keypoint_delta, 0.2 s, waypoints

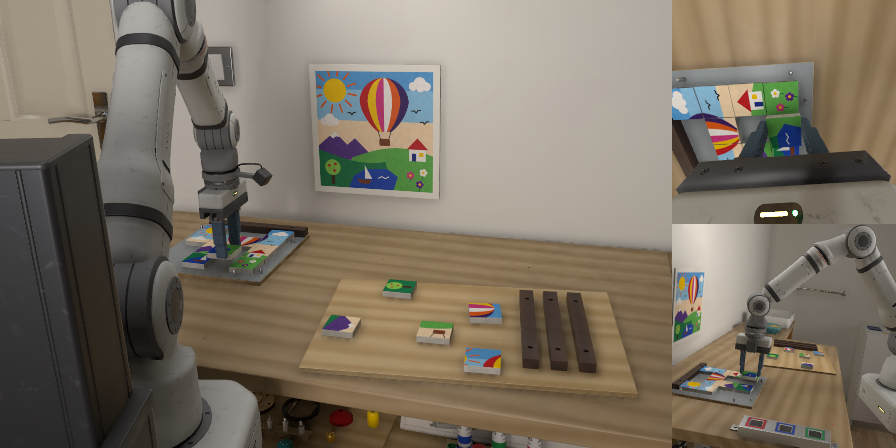R -224 509 1294, 0 100 0, -30 0 -95, 47. Base. Camera 561, -1 34 94, 100 4 0

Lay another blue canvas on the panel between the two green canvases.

R495502503499499494499499506 B500500500
